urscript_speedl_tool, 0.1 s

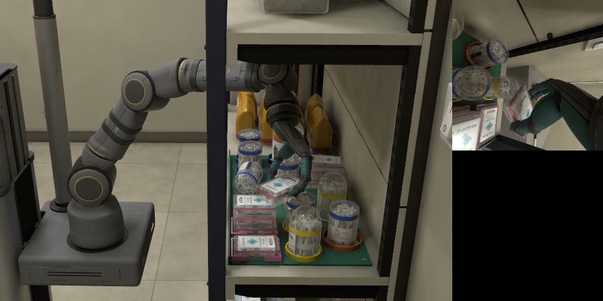R 108 498 979, -38 87 -32, 64 0 -77, 49, tips 13 8 105, 18 70 105, 4 70 105. Base. Camera 631, 0 40 92, 100 0 0

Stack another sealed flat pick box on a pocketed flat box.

speedl(in_tool([-0.052, -0.021, 0.098, 0.40, -0.06, 0.62]), a=5)
rq_move(145)
set_thumb([0.000, 0.000, 0.000])
set_index([0.000, 0.000, 0.000])
set_middle([0.000, 0.000, 0.000])
set_base([0.000, 0.000, 0.00])
